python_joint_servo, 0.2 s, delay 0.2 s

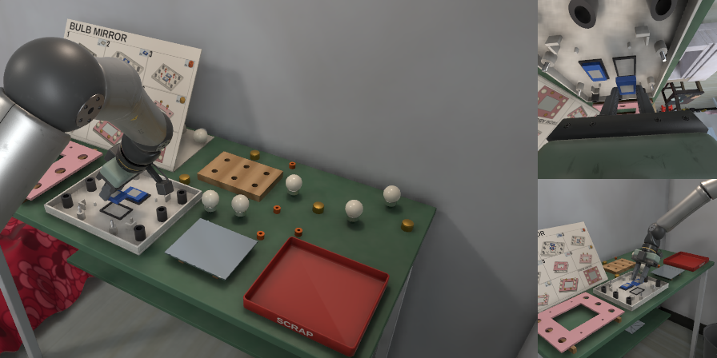R joints 28 42 39 103 16 41 -99, 557 140 65, 0 58 -82, -100 0 0, 31. Torso joints 414. Base. Camera -29 -535 702, 72 37 -58, 48 -88 3
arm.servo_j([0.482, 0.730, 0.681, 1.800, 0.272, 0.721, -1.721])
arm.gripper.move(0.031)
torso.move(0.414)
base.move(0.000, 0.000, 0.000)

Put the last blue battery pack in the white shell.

arm.servo_j([0.475, 0.756, 0.674, 1.801, 0.266, 0.698, -1.728])
arm.gripper.move(0.020)
